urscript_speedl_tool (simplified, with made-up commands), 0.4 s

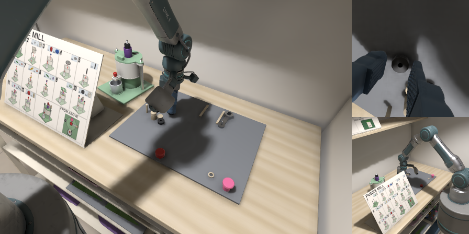R 15 502 586, 0 100 0, -6 0 -100, 33. Base. Camera 546, 4 68 73, 100 -6 0

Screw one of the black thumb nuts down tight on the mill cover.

speedl(in_tool([-0.002, -0.003, 0.048, 0.00, 0.00, -0.02]), a=5)
rq_move(162)
set_base([0.000, 0.000, 0.000])
